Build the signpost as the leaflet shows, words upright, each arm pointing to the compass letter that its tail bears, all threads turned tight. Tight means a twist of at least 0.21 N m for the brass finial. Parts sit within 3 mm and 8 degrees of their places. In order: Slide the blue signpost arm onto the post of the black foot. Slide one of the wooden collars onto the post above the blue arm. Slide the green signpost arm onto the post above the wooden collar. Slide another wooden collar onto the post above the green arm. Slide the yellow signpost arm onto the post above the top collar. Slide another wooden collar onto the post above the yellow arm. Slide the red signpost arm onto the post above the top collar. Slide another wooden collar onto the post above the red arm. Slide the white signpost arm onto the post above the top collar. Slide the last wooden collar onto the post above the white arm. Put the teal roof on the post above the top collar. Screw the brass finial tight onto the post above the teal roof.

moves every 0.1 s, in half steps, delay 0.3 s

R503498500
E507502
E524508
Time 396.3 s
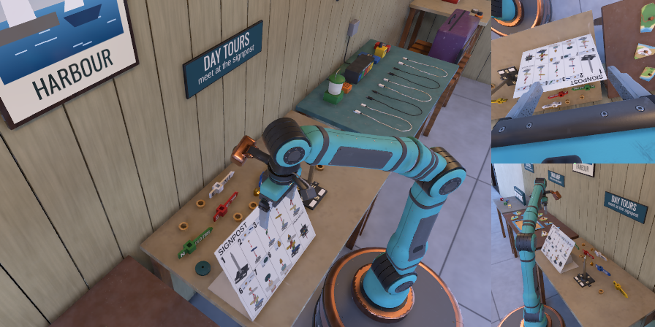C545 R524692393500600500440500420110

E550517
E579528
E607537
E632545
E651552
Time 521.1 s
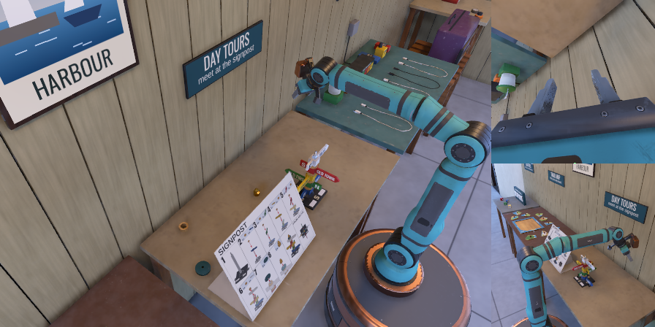C545 R561731585476582552409500459060

B491550500
B491553500
B490557500
B490560500
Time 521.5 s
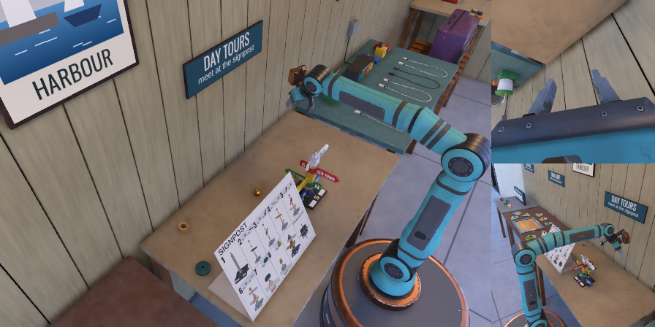C545 R553731569476582552409500459060

B490563500
B489565500
B488567500
B488569500
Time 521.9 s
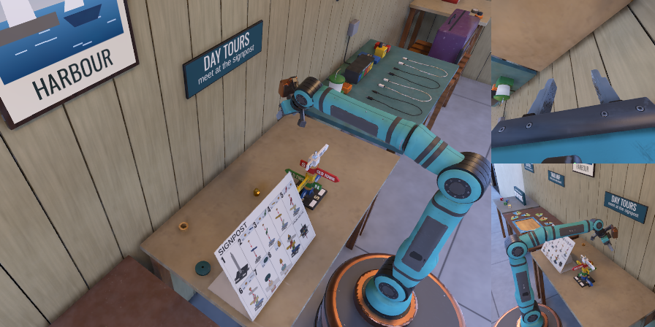C545 R542731547476582552409500459060

B488571500
B488572500
B487573500
B487574500
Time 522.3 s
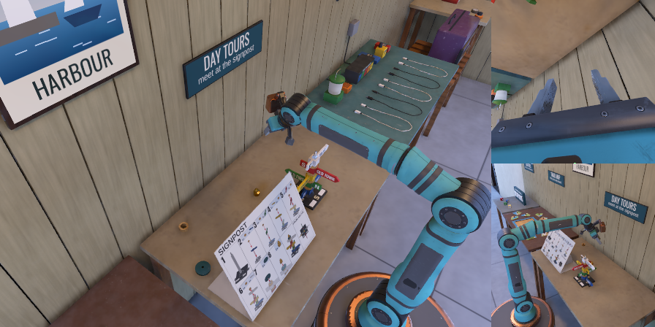C545 R529731521476582552409500459060

B487575500
B487575500
B487575500
B488574500
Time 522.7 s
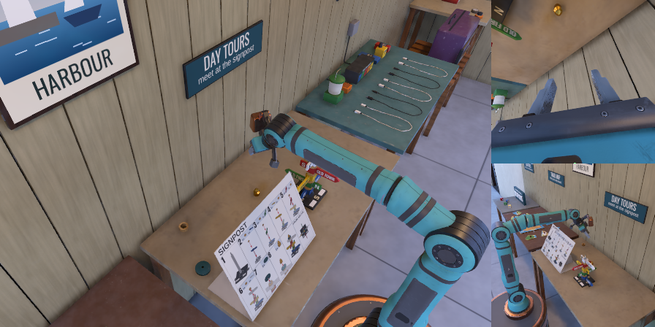C545 R514731492476582552409500459060

B488573500
B488572500
B488571500
B488570500
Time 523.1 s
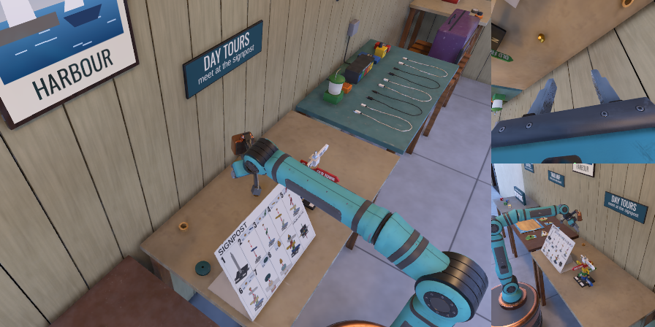C545 R499731463476582552409500459060

B488568500
B489565500
B489562500
B490559500
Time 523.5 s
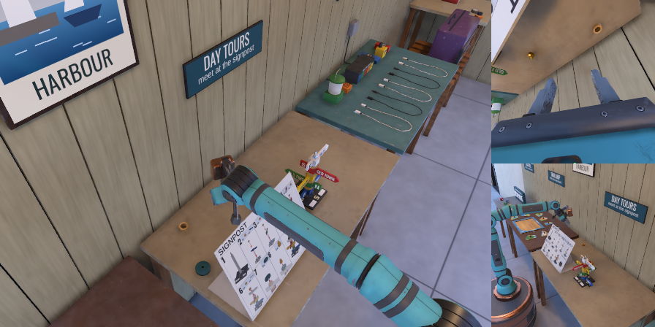C545 R485731435476582552409500459060

B490557500
B491554500
B491550500
B492546500
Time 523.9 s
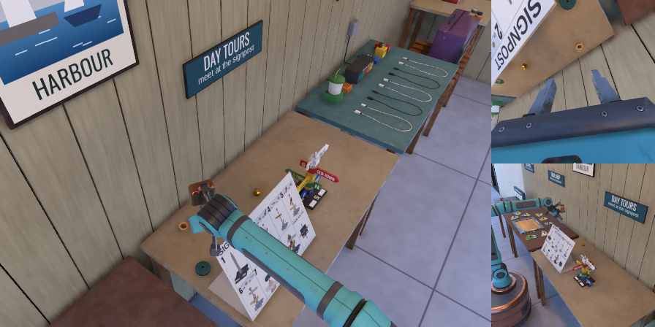C545 R472731410476582552409500459060

B493543500
B494539500
B494534500
B495530500
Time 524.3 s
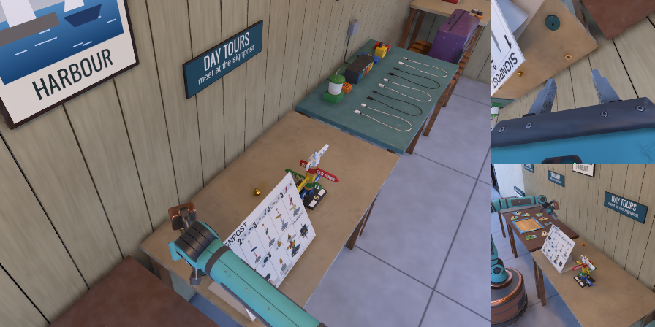C545 R462731390476582552409500459060

B496525500
B496521500
B497516500
B498512500
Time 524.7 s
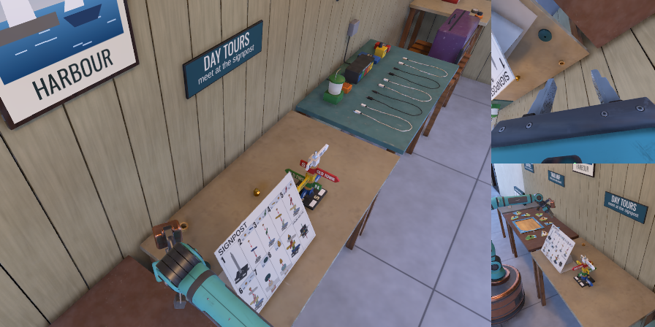C545 R455731377476582552409500459060

B499507500
hold
hold
R501512522502504501500
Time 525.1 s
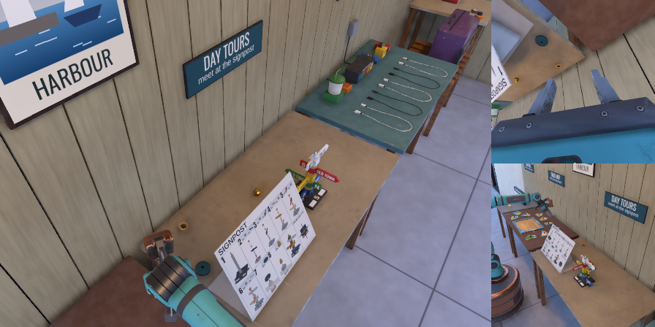C545 R452731370476582552409500459060

R497528545504508502500
R492552577505514502500
R490564600507518503500
R491574615510522502500
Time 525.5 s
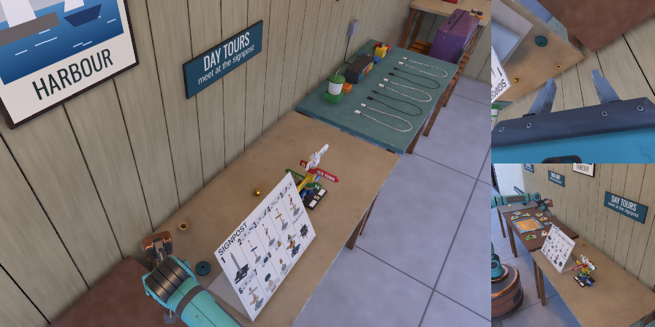C545 R452732370476582553409500459060

R490576620510522502500
R490578621510522501500
R490578622510522503500
R491578621512524503500
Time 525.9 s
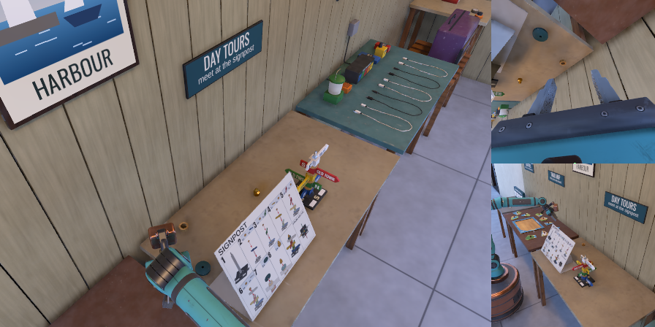C545 R450743387481579558405500469060

R491576621512524502500
R490578620512522502500
R491578620512522502500
R491580618510522499500
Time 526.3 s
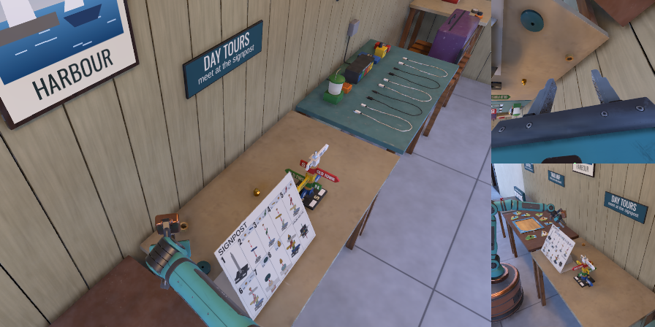C545 R448758410489576564401500483060

R491580616510520499500
R493582612510518500500
R495582604510516500500
R497578584508512500500
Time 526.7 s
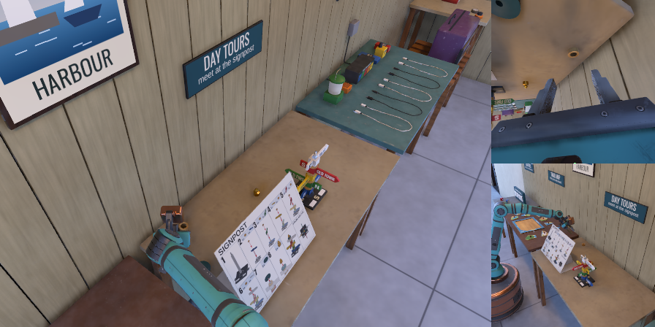C545 R446773433498571570400500498060

R498568564506508500500
R501552542
R502536526
R501518512
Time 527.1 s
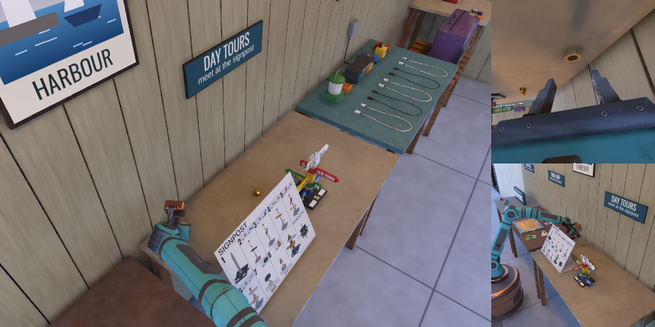C545 R444789452506568573400500508060

R500508502500500500500
hold
hold
hold
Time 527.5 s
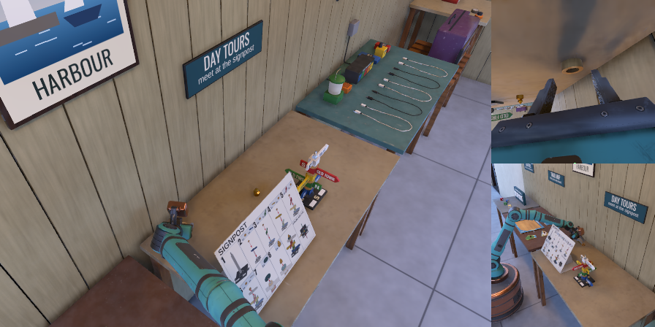C545 R445798459507567574400500510060

R502496498
hold
R502494498
R502494496
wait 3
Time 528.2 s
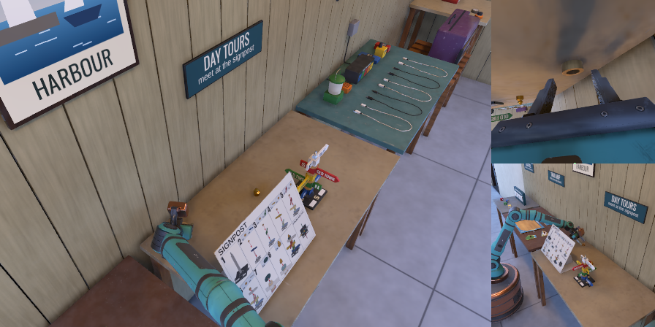C545 R445798459507567574400500510060

R498508502
R497518506
R497522510500502500500
R499518508
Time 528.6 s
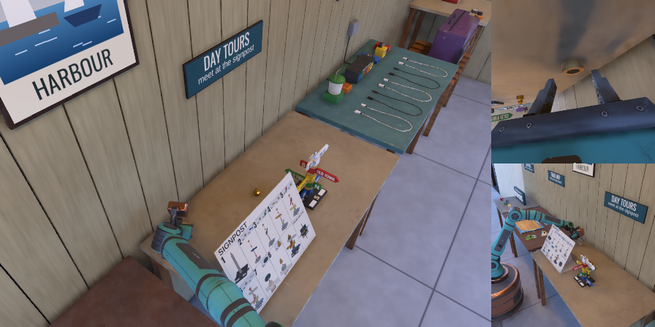C545 R445798459507567574400500510060

R501510506
hold
R502500500
hold
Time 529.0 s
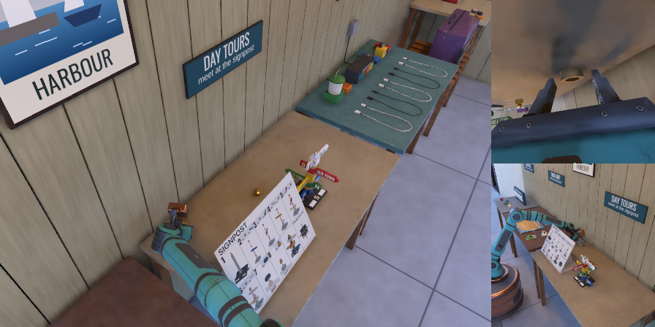C545 R444802461508567574401500511060

R500498498500500500460
R500496498500500500460
R500496498500500500460
R502496498500500500490
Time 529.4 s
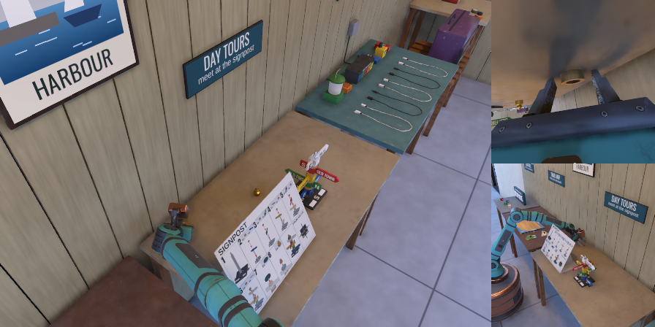C545 R445803461508567574401500511059

R500496498502500500490
R500496498502500500490
hold
hold
hold
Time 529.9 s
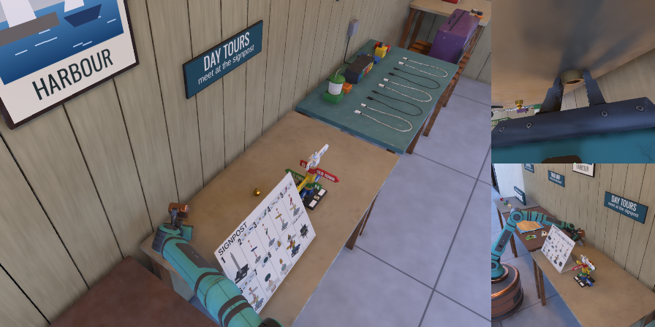C545 R445803461508567574401500511034

hold
R502470498
R504440498
R514404497498504500500
R526388497498510500500
R545384503498512500500
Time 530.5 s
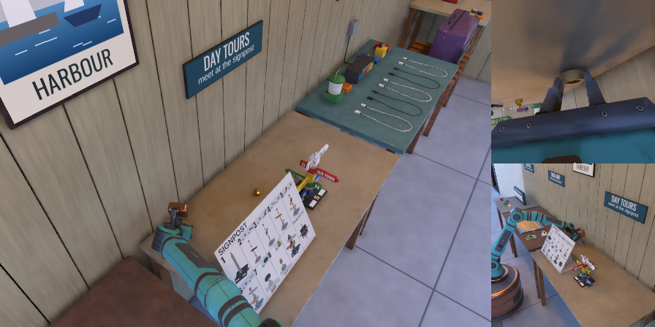C545 R445800461508567574401500511034

R566394511498510500500
R591404525496506501500
R607410533496504501500
R618420538
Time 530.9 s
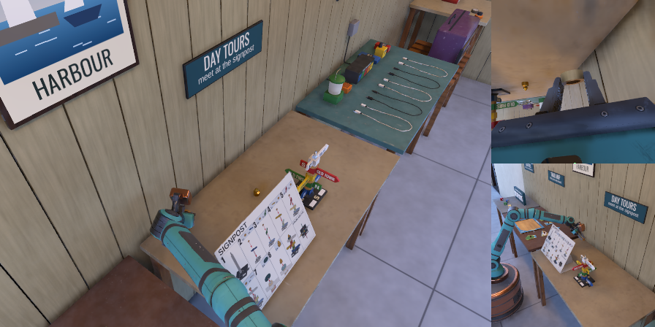C545 R450781462512568573401500516034

R623428541498502500500
R628434542498500500500
R630436543
R630436543500498500500
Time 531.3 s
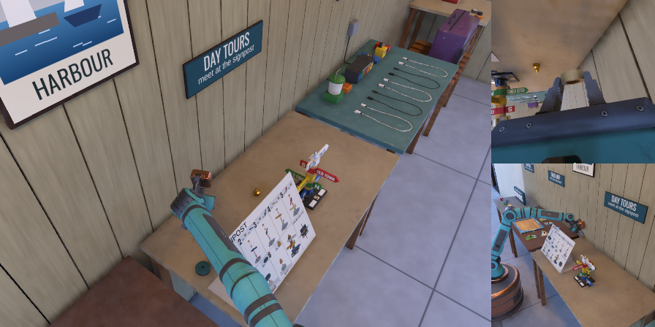C545 R470766468513570571402500518034

R630438543500498500500
R630440544498498500500
R630442544
R631444545
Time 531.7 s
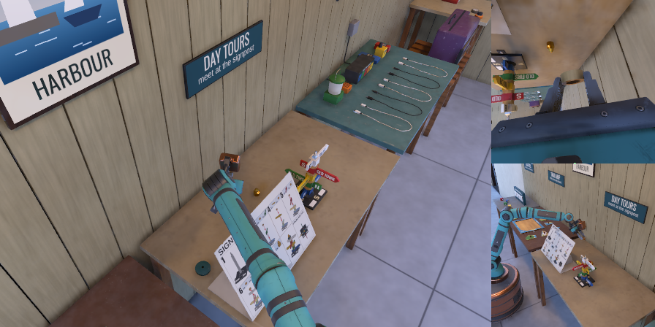C545 R494755477512571570402500517034

R631446545500498498500
R633448545502496498500
R635452543504496499500
R638458541506496499500
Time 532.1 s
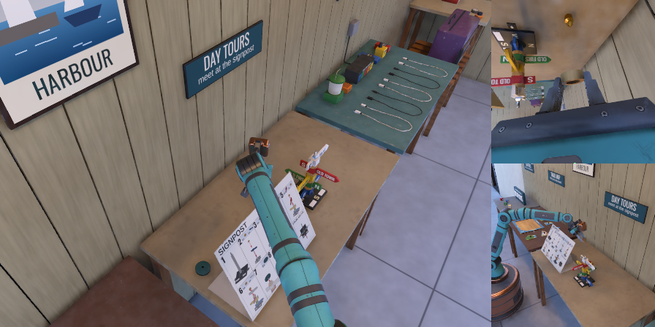C545 R518744485511572569401500517034

R638464542506496499500
R634474548506494499500
R626484550506494499500
R607496549506496499500
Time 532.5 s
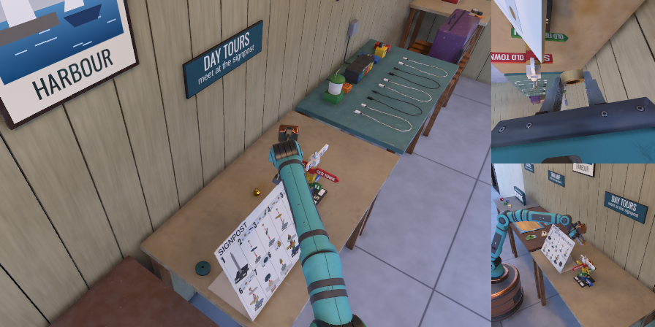C545 R543737494509570570401500514034

R583504545506498499500
R554512539
R531512529
R514508517
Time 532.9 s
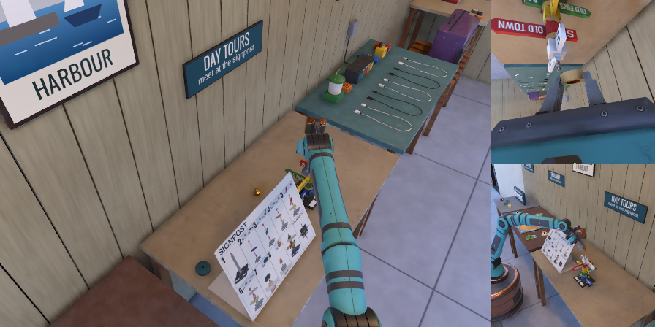C545 R565735504507568573401500510034

hold
hold
hold
hold
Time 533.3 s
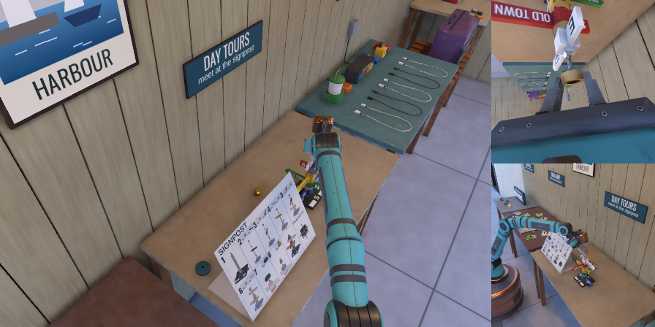C545 R571737509507567574401500510034

hold
hold
R500498496
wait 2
R500496496
hold
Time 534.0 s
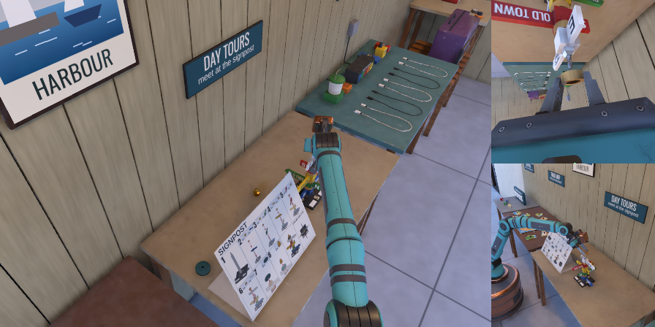C545 R571737509507567574401500510034

hold
R500514496
R502532496
R502540496
R502536496
R500526496
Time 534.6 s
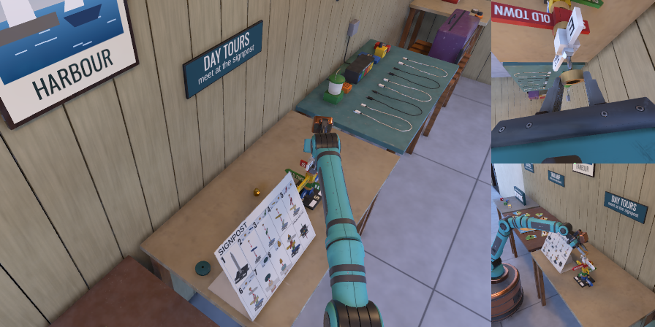C545 R571738509507567574401500510034

R500522496
R500514496
hold
R500500498
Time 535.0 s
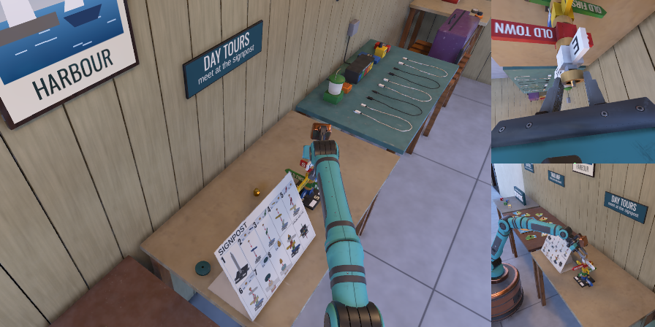C545 R571746509507567574401500510034

R502498498500498498526
hold
hold
hold
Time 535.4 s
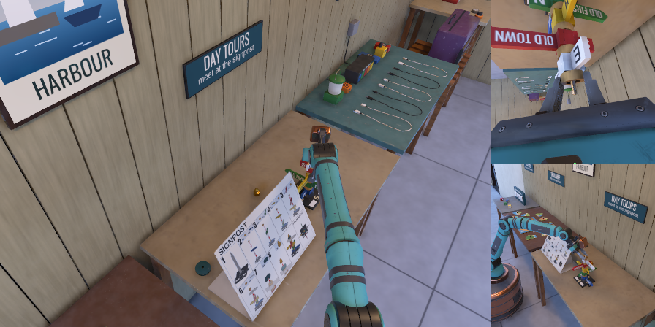C545 R571748509507567574401500510034

hold
hold
R498478478
R492460459500502502500
R474444438
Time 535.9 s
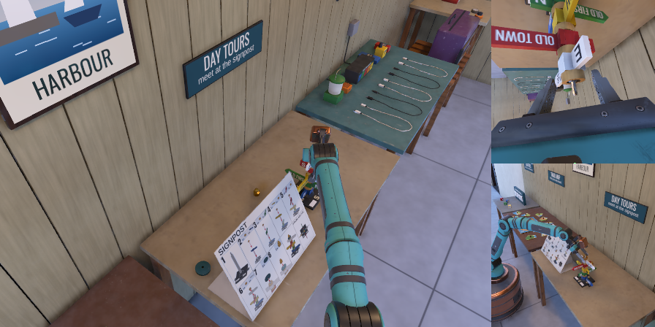C545 R571748509507567573400501509060

R451446432498504502500
R423450431496508500500
R400452430494512501520
R385458429494512501500
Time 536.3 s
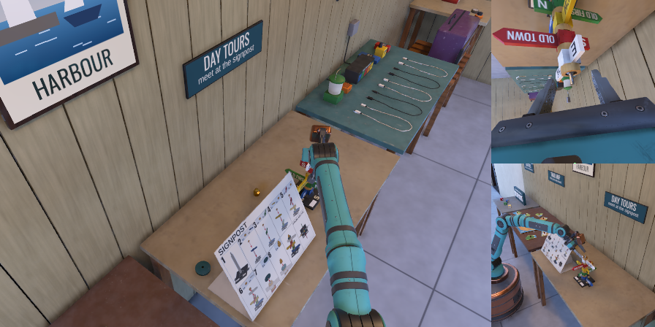C545 R568742501507567574401500510060

R377462430494512501500
R374474433494514501500
R372484434492514501500
R374502432490514502500
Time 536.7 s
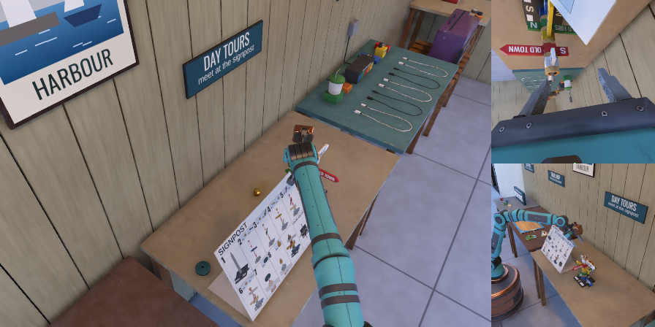C545 R549734489512570571401500517080

R377518430491514504500
R382536425491516504500
R390548419490516503500
R397560417490516503500
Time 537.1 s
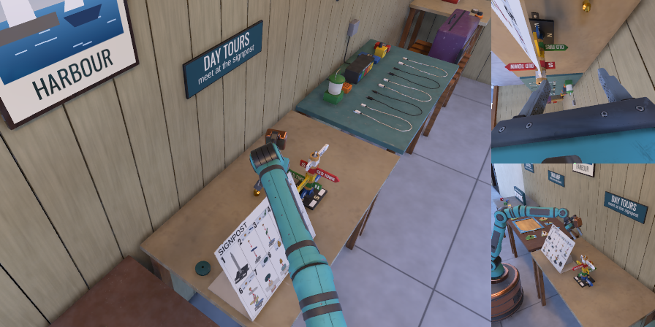C545 R526733477518573566403500526080

R401568415489516504500
R404574414489516504500
R409574412489516504500
R413576409491516504500
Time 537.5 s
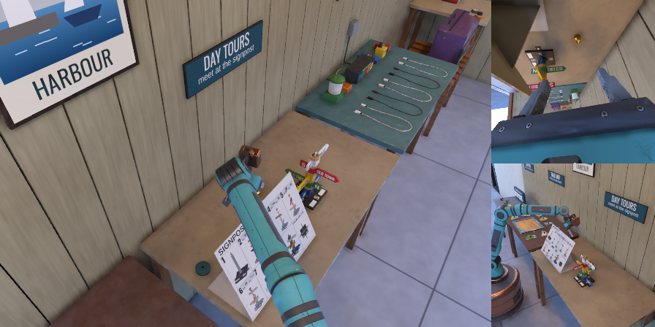C545 R505742462523577559407500536080

R416578409492516506500
R419582408490514507500
R424584407489514506500
R428588407491514505500
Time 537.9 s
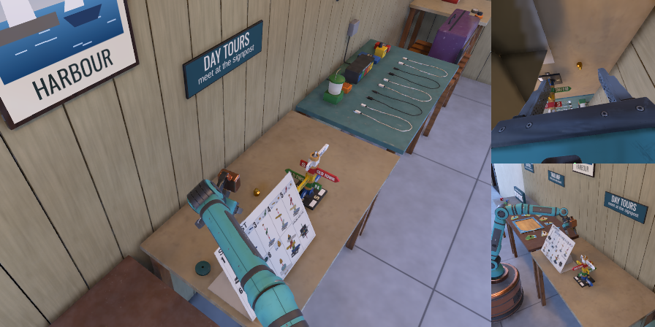C545 R488757446527581552411500546080

R432590408491514505500
R443594413492512505500
R459594422493510504500
R477588441495506503500
